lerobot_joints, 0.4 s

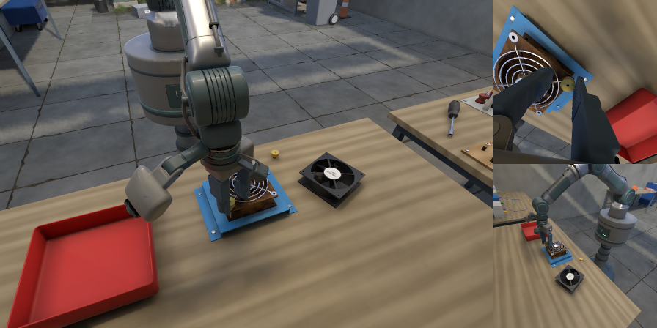R joints 5 58 71 0 51 153, 713 -55 81, -1 0 -100, 39 -92 0, 38. Torso joints 254. Camera 1027 -149 503, -67 30 -68, 40 92 1
{"j1.pos": 4.6, "j2.pos": 58.5, "j3.pos": 70.7, "j4.pos": 0.0, "j5.pos": 50.9, "j6.pos": 152.6, "grip.pos": 42, "t1.pos": 253.6}

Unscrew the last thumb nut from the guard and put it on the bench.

{"j1.pos": 4.5, "j2.pos": 58.5, "j3.pos": 71.1, "j4.pos": 0.1, "j5.pos": 50.6, "j6.pos": 152.7, "grip.pos": 0, "t1.pos": 253.6}
